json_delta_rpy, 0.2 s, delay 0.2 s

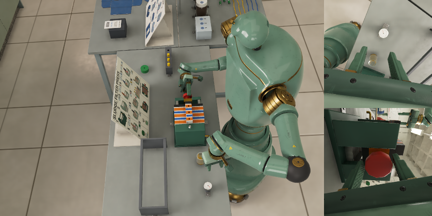R 331 -157 99, 26 97 -1, -27 8 96, 60. L 368 339 239, 1 0 -100, 100 -1 1, 46. Base. Camera 668 910 1584, -10 -57 -81, -96 27 -7

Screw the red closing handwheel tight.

{"right": {"rotation": {"roll": 0.0, "pitch": 0.7, "yaw": 0.0}, "grip": 0.40}}
